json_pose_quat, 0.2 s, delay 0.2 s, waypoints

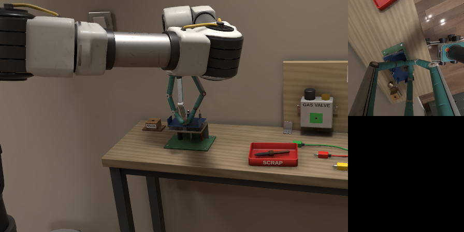R 580 -177 92, -1 0 -100, -78 63 0, 7, tips 0 -10 197, 6 -1 195, 4 13 195. Base. Camera -429 -867 597, 75 55 -37, 55 -83 -10
{"arm": {"position": [0.580, -0.177, 0.092], "rotation": [0.004, 0.430, -0.903, 0.001], "gripper": 0.007, "thumb": [0.000, -0.010, 0.197], "index": [0.006, -0.001, 0.195], "middle": [0.004, 0.013, 0.195]}, "base": [0.000, 0.000, 0.000]}

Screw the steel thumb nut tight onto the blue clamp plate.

{"arm": {"position": [0.584, -0.168, 0.095], "rotation": [0.001, 0.215, -0.977, -0.001], "gripper": 0.018, "thumb": [0.002, 0.008, 0.190], "index": [-0.017, 0.007, 0.189], "middle": [0.004, -0.019, 0.188]}, "base": [0.001, 0.000, 0.000]}
